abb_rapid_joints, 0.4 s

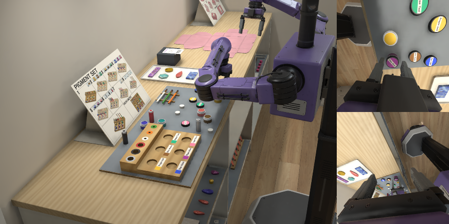R joints 138 89 69 105 70 134 69, 401 -393 237, 2 39 -92, -100 6 0, 94. L joints 79 6 101 90 -58 -124 -152, 432 -75 56, 0 0 -100, 99 -12 0, 47. Torso joints 668. Base. Camera -207 1497 885, 45 -75 -49, -87 -49 -6
T_ROB_R: MoveAbsJ [137.7,88.8,69.1,104.5,70.4,134.2,68.9], vmax, fine, tool0;
T_ROB_R: g_MoveTo 94.0;
T_ROB_L: MoveAbsJ [79.3,6.2,100.9,89.9,-57.5,-123.6,-152.1], vmax, fine, tool0;
T_ROB_L: g_MoveTo 47.1;
Set_torso [667.6];
Set_base [0.0,0.0,0.0];

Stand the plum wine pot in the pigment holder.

T_ROB_R: MoveAbsJ [137.5,88.9,69.0,104.6,70.5,133.9,69.0], vmax, fine, tool0;
T_ROB_L: MoveAbsJ [76.7,6.0,101.4,89.6,-60.0,-123.9,-152.5], vmax, fine, tool0;
Set_torso [668.6];
